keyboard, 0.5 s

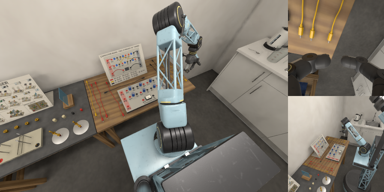R 441 723 788, 18 98 -9, 74 -7 67, 18, tips 0 -22 158, 30 122 160, 0 19 160, -30 122 160. Base. Camera 853, 0 83 56, 100 0 0

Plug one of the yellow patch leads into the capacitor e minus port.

> f42 x1
